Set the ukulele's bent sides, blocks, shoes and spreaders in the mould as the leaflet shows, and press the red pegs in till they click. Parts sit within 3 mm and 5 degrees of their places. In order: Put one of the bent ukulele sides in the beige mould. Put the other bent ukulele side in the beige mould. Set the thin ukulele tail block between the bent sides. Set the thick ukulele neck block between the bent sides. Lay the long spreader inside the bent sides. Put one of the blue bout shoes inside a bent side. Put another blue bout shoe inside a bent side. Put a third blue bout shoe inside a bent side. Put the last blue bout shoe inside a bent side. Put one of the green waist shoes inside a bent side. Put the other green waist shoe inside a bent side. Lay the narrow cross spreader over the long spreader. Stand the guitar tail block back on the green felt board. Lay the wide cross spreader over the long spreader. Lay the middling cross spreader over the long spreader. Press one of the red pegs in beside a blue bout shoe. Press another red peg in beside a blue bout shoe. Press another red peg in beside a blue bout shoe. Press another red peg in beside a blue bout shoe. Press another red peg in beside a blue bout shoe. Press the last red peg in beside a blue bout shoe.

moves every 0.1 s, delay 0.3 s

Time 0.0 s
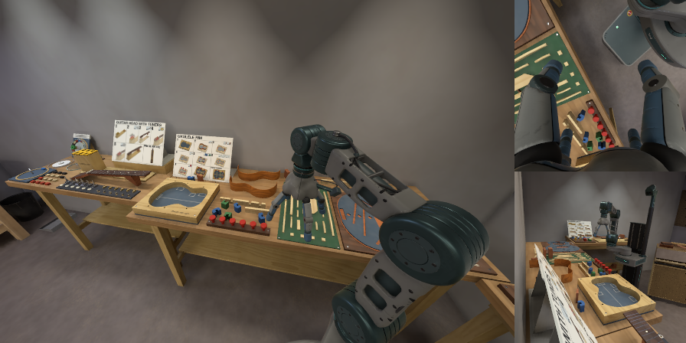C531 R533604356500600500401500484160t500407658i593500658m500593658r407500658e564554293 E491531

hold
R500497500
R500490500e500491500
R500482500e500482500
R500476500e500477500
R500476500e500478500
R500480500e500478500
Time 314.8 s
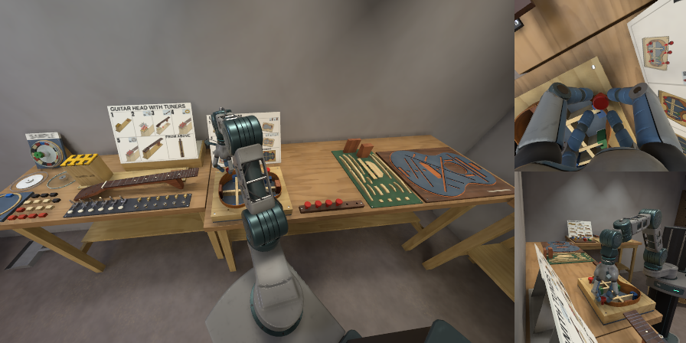C543 R462649418500600501590499543042t500470657i530500657m500530657r470500657e489562354 E463543

R535488482500509500500
R546496475499513500500
R552501472499516500500
R553503471499518500500
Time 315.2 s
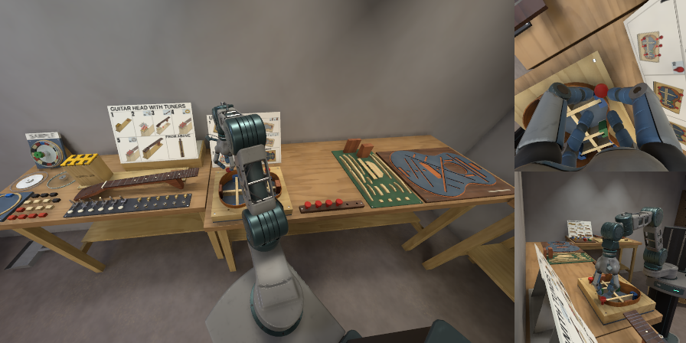C543 R466642416500600501592499540042t500469657i530500658m500531658r470500657e492559350 E463543

R553503471500520500500
R553503471500520500500
R553503472499521499500e523494473
R553503472498522499500
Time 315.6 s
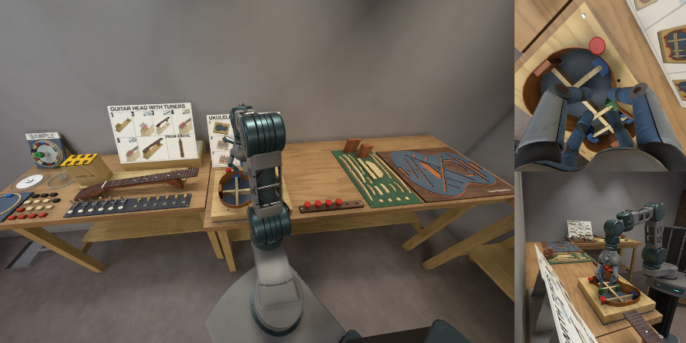C543 R486641405500600501598500519042t500469657i530500658m500531658r470500657e503553338 E463543

R553503472499522500500
R553503471499521500500
R553503471499521499500
R553503472499521499500
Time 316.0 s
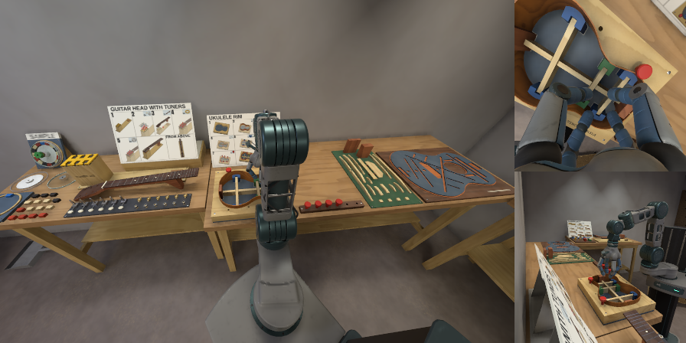C543 R508643393500600501599500489042t500469657i530500658m500531658r470500657e513550326 E463543

R552503472499519500500
R552503471499518500500e512502484
R550503473500516499500e512502487
R546504475500513499500
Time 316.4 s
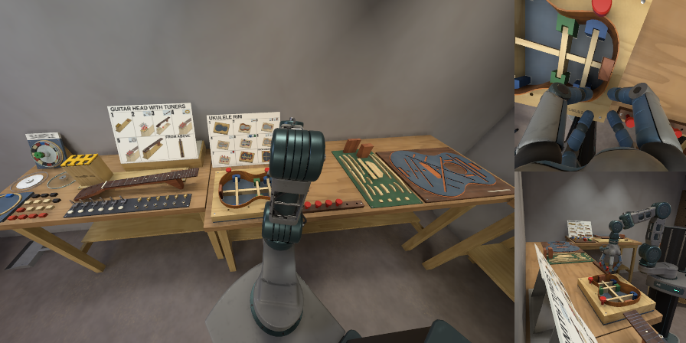C543 R531644381500600501591500459042t500469657i530500658m500531658r470500657e518550315 E463543

R534507481499509500500
R522509488499506500500
R511507495
hold
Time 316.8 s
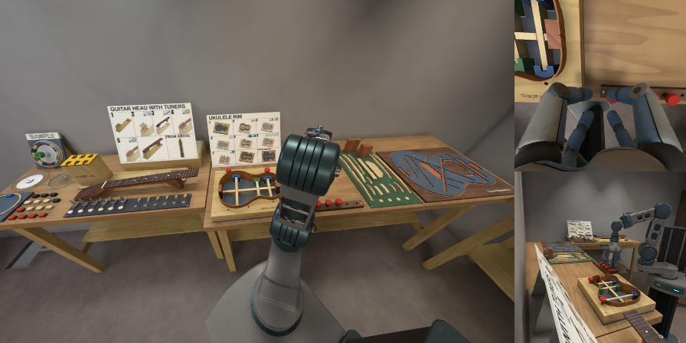C543 R551645370500600501579500439042t500469657i530500658m500531658r470500657e522551310 E463543

R500500500
hold
hold
R499507503
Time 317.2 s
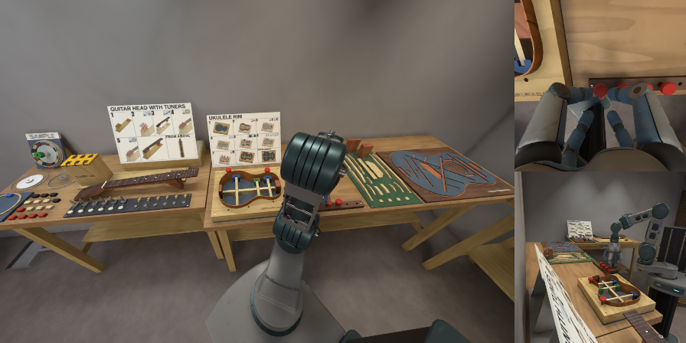C543 R557648366500600500576500435042t500469657i530500658m500531658r470500657e525550311 E463543

R499515506
R499521506
R500522503
R500519501
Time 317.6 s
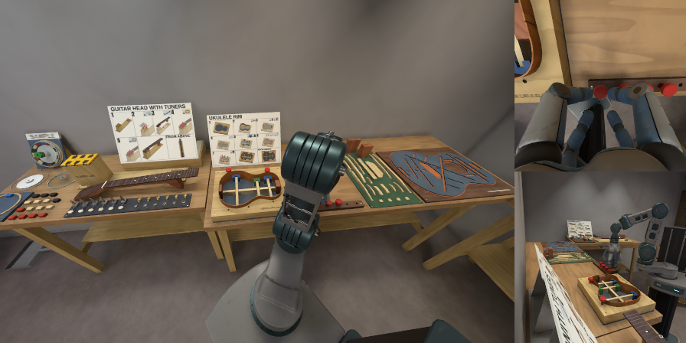C543 R557650367500600500576500435042t500469657i530500658m500531658r470500657e525550312 E463543

R500514500
R500508500
hold
hold
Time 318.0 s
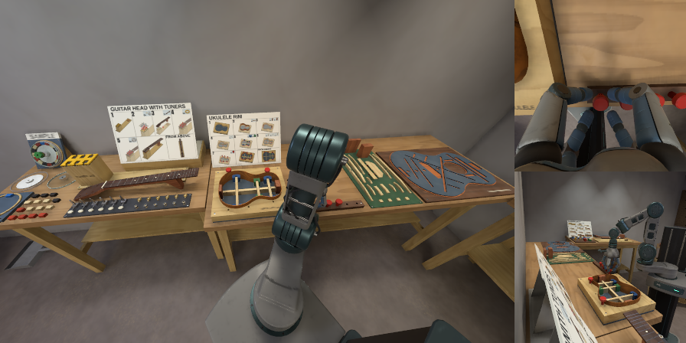C543 R557658368500600499576500435042t500469657i530500658m500531658r470500657e528550318 E463543

hold
Rt500510500i494500500m500494500r510500500
hold
Rt500505500i494500500m500494500r505500500
Rt500503500i494500500m500494500r503500500
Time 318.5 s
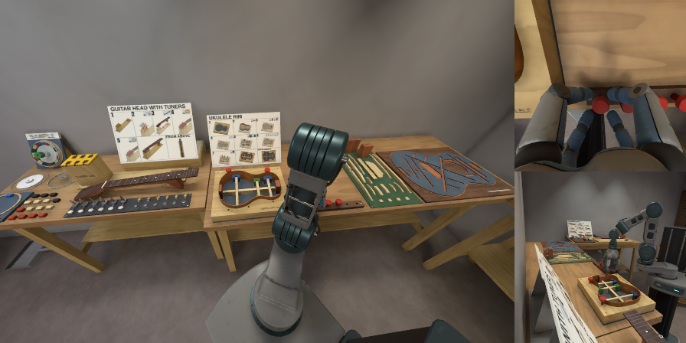C543 R557660368500600500576500435042t500470657i530500658m500530658r470500657e529550319 E463543

Rt500504498i493500497m500493497r506500497
Rt500512494i482500491m500482491r519500491
Rt500518490i473500484m500473484r527500484
Rt500513493i479500488m500478488r521500488
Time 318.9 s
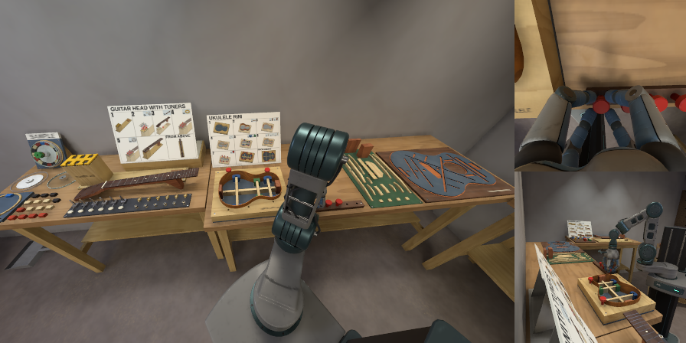C543 R557660368500600500576500435027t500478658i524500658m500524658r478500658e529550319 E463543

Rt500509496i483500492m500483492r516500492
Rt500510496i482500491m500482491r517500492
Rt500511495i481500490m500480490r518500491
R499498500
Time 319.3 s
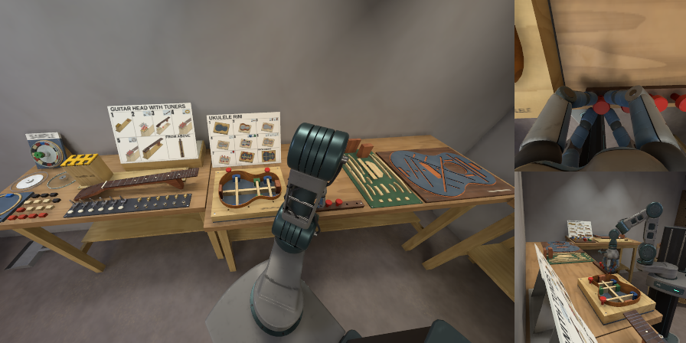C543 R557660368500600500576500435024t500480656i523500657m500523657r480500656e529550319 E463543

R497488498m500481490
R495479496i482500491
R491482492500499499500
R488491490500498499500t500512494i479500489m500479489r520500489
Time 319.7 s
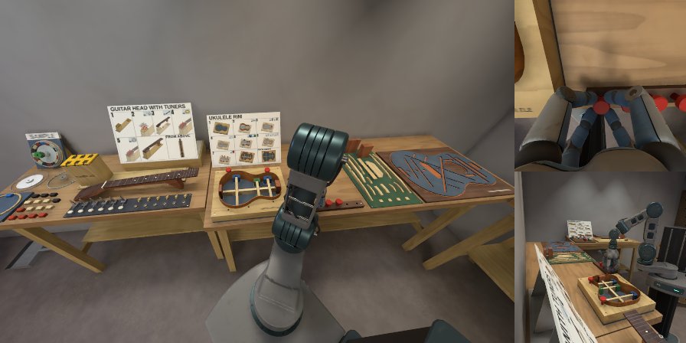C543 R557659368500600500576500435024t500480656i523500657m500523657r480500657e528550319 E463543

R486496490500498499500t500511495i482500491m500481490r518500491
R486496489500498499500
R486495489500498499500e480504487
R486495490500498499500e464503497
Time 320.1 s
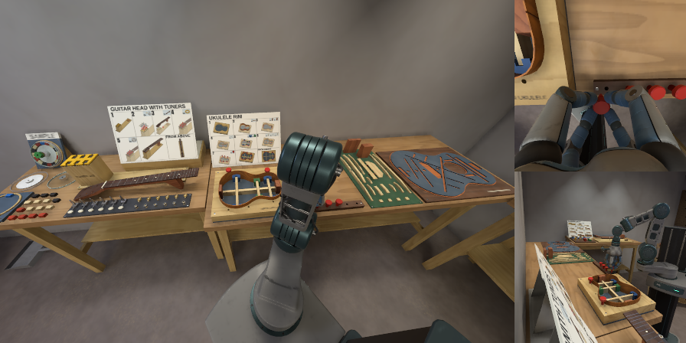C543 R553653365502600500577499436024t500480656i523500657m500523657r480500657e523550311 E463543

R481495489500497499500e449502503
R469494486499495498500t500512494i479501489m500478489r521501489e440502500
R461493483499494497500t500514493i476501487m500476487r523501487e439502492
R452493486500493496500t500516492i474501485m500473485r526501485e444502481
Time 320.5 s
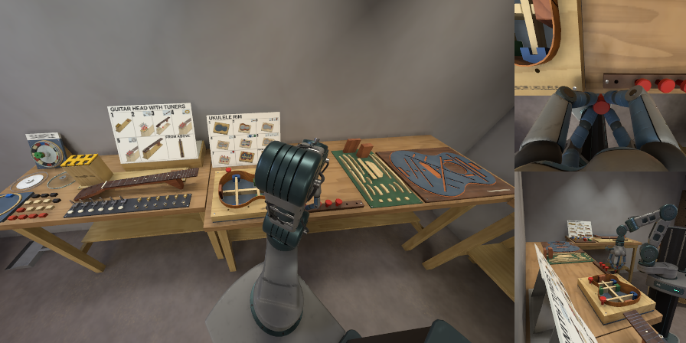C543 R547651361503600501579498438024t500480656i523500657m500523657r480500657e513552306 E463543

R443492491501491495500i474501485r526501485e453501471
R437491496501490495500i474501485r526501485e463499466
R434491500501489495500t500511495i481501490m501480490r518501490e475496468
R434491503501489495500i481501490r519501490e484494474
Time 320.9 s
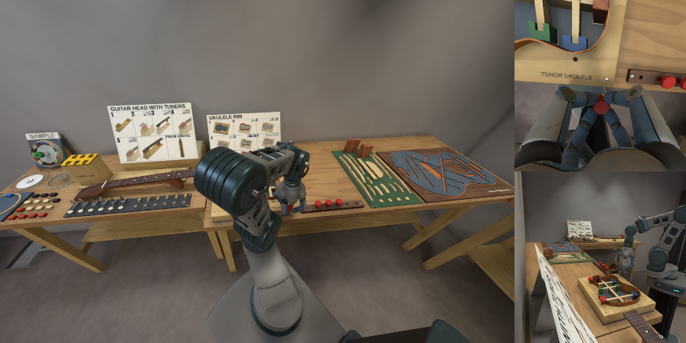C543 R530648355507600502584495446024t500480656i522500657m500523657r480500657e488553302 E463543

R434491506501489495500i481501490r519501490e491494481
R433491506501489496500i480501490m501480489r519501490e497496487
R433492507501489496500t500513494i478501488m501477488r522501488
R436494508502491497500t500511495i480501490m501479489r520501490
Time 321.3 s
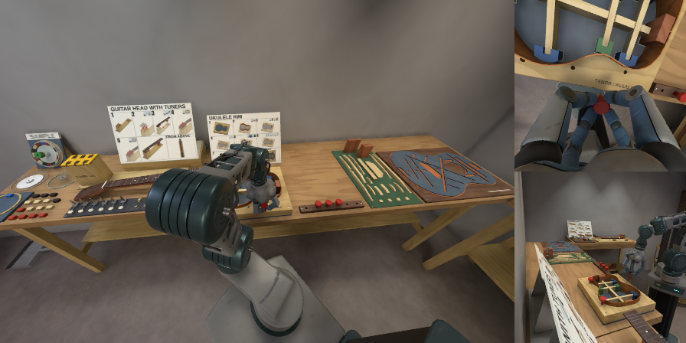C543 R503644355514599506591489460024t500480656i523500657m500523657r480500657e477552289 E463543

R440497507502493498500t500513494i478501488m501477488r522501488
R454504505501494499500t500515492i475501486m501475485r524501486
R475513503i474501485m501474485r525501485
R492514501i474501486m501474485r525501485
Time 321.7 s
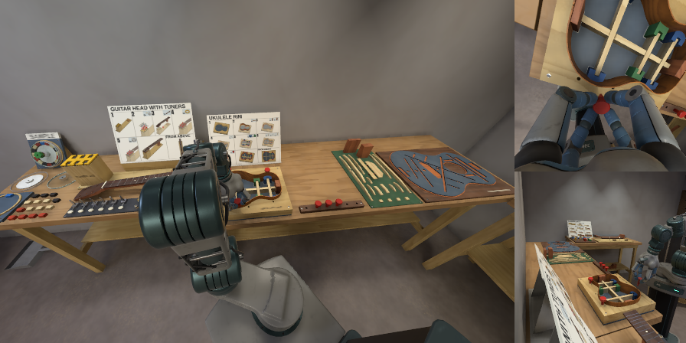C543 R476641359519598510595484472024t500480656i523500657m500523657r480500657e475550287 E463543

R499508500t500516492i473501485m501473485r526501485
Rt500514493i476501487m501475486r523501487
R500500500501500500500t500511495i481501490m501480490r519501490
Ri481501490m501480490r519501490
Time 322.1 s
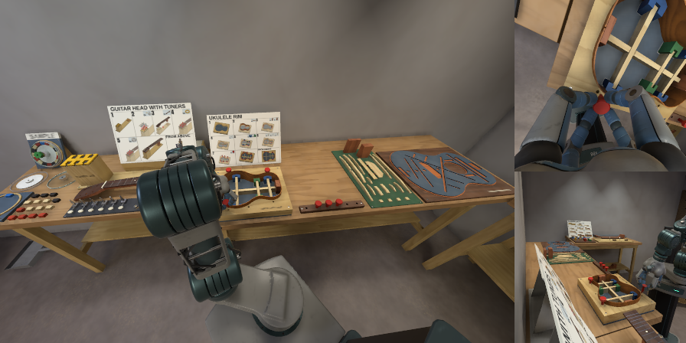C543 R466645360520597511596483476023t500480656i523500657m500523657r480500656e472550291 E463543

Ri481502490m501480490r519501490
Rt500511495i481502490m501480490r519502490
R501502501i481502490m501480490r519502490
R501504501i481502490m501480490r519502490
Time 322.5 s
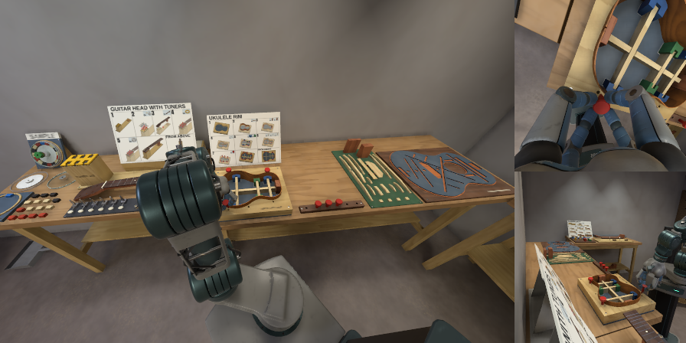C543 R466645360520597512596484476024t500480656i523500657m500523657r480500656e472550291 E463543

R500506500i481502490m501480490r518502490
R500506500i481502490m501480490r518502490
R500506500i481502490m501480490r518502490
R500505500i481502490m501480490r519502490
